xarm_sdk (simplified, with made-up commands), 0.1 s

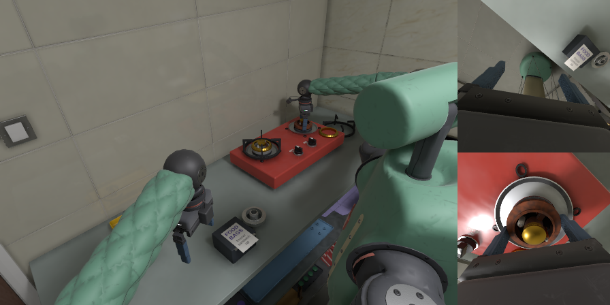R 429 -913 118, 0 0 -100, 32 -95 0, 99. L 486 145 319, 0 0 -100, 0 -100 0, 110. Base. Camera 193 521 863, 38 -75 -54, -91 -40 -7
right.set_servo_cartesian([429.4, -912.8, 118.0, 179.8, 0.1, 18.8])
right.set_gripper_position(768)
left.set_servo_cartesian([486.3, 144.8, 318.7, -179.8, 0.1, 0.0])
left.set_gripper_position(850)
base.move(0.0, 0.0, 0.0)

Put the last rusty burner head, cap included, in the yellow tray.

right.set_servo_cartesian([429.3, -913.0, 149.8, 179.7, 0.0, 18.8])
right.set_gripper_position(691)
left.set_servo_cartesian([486.3, 145.0, 318.8, -179.8, 0.1, 0.0])
